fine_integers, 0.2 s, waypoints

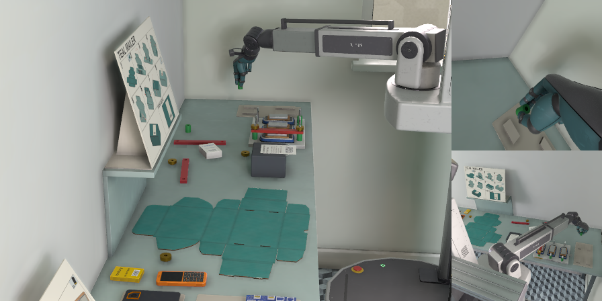R 697 -354 134, 1 0 -100, 50 -87 1, 11, tips 15 34 121, 23 59 122, 6 62 123, -8 29 64, -17 31 57. Base. Camera 229 2392 941, 17 -91 -37, -98 -19 0
69724,-35422,13404,30314,8059,77,1117,1514,3389,12136,2324,5857,12207,626,6155,12261,-756,2911,6410,-1698,3122,5663,0,0,0

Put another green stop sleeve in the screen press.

63427,-27549,12780,31271,3174,-51,0,1513,4235,11936,2316,5710,12208,586,5447,11958,-790,2840,6366,-1651,3127,5741,19,-32,1
